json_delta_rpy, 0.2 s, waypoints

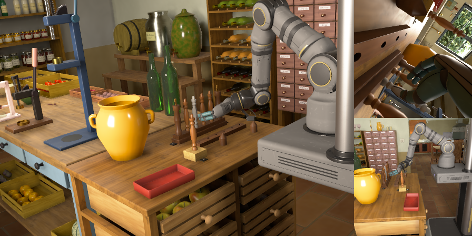R 538 20 80, 94 15 -31, -15 99 0, 23, tips 13 21 104, 18 57 105, 3 57 105. Base. Camera -444 978 506, 73 -62 -30, -66 -74 -10

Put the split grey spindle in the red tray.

{"arm": {"position": {"x": 16.9, "y": 2.3, "z": -5.3}, "rotation": {"roll": 0.0, "pitch": 0.0, "yaw": -0.1}, "grip": 0.21, "thumb": {"thumb_x": 0.0, "thumb_y": -1.0, "thumb_z": 0.0}, "index": {"index_x": 0.0, "index_y": -1.0, "index_z": 0.0}, "middle": {"middle_x": 0.0, "middle_y": -1.0, "middle_z": 0.0}}, "base": {"forward": -0.1, "left": -0.1, "turn_left": 0.0}}
